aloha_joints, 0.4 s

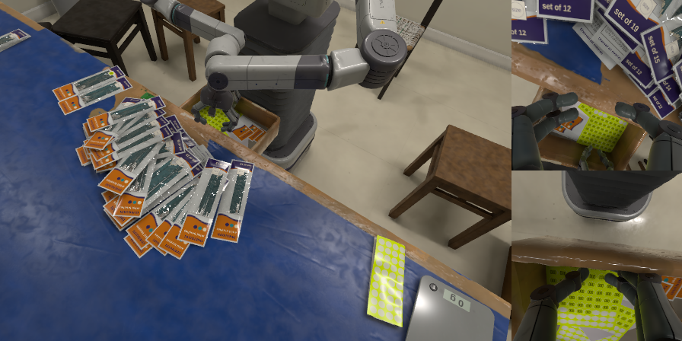R joints 55 31 -93 121 43 -88 -7, 360 -28 665, 0 0 -100, -17 99 0, 21, tips 0 -19 146, 12 19 147, -12 19 147. L joints 83 36 -84 92 -110 78 -9, 577 95 804, 16 -6 -99, 41 -91 12, 46, tips 0 32 130, 12 -31 130, -12 -31 131. Torso joints 198. Camera 1007 507 1474, -47 -27 -84, -57 82 5
[1.457, 0.632, -1.461, 1.602, -1.914, 1.368, -0.164, 0.37, 0.000, 0.032, 0.130, 0.012, -0.031, 0.130, -0.012, -0.031, 0.131, 0.958, 0.533, -1.628, 2.113, 0.742, -1.540, -0.130, 0.17, 0.000, -0.019, 0.146, 0.012, 0.019, 0.147, -0.012, 0.019, 0.147, 0.198]

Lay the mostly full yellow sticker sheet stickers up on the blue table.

[1.459, 0.639, -1.462, 1.654, -1.920, 1.383, -0.119, 0.37, 0.000, 0.033, 0.129, 0.012, -0.031, 0.130, -0.012, -0.032, 0.131, 0.957, 0.540, -1.629, 2.141, 0.738, -1.555, -0.119, 0.17, 0.000, -0.019, 0.146, 0.012, 0.019, 0.147, -0.012, 0.019, 0.147, 0.198]
